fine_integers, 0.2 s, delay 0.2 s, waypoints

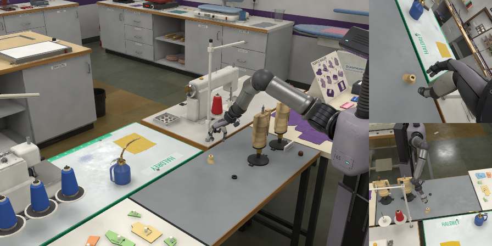R 246 -627 887, 0 2 -100, 73 -68 -1, 39, tips 12 14 104, 20 65 105, 5 65 105, -8 34 55. Base. Camera 1228 788 1795, -44 -79 -43, -87 49 0
24585,-62743,88692,-28707,-12448,-164,3851,1245,1424,10426,1969,6536,10525,531,6533,10497,-834,3378,5503,0,0,0

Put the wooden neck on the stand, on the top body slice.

27508,-64213,82525,-29900,-9777,-54,4261,1248,1170,10449,1969,6697,10557,531,6655,10522,-834,3381,5574,4,7,1
